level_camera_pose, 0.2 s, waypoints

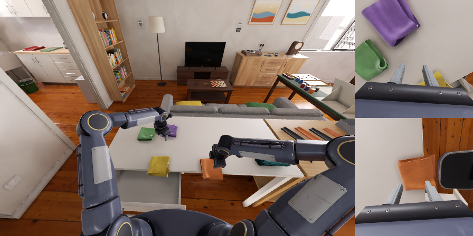R 213 643 347, 2 98 20, -5 20 -98, 56. L -96 642 527, 2 100 9, 72 5 -70, 43. Base. Camera 1597, 0 66 75, 100 0 0
R553661337502598520495520402056 L476660382502600509572505430043 B500500500

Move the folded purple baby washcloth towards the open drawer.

L477661387502599511580505441043
